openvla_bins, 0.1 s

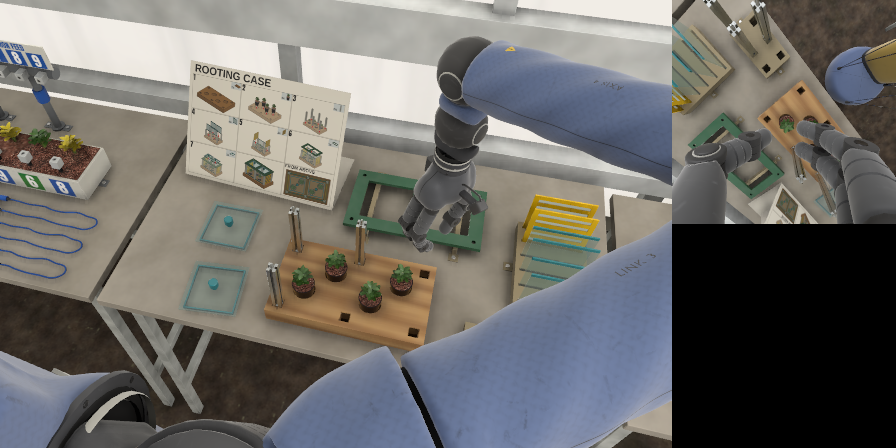R 182 14 1027, -1 62 78, -85 41 -33, 30, tips 0 -27 177, 15 26 178, -15 26 178. Base. Camera 1111, -1 -61 -79

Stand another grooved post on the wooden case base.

143 140 122 129 129 128 51 128 128 128 128 128 128 128 128 128 128 128 128
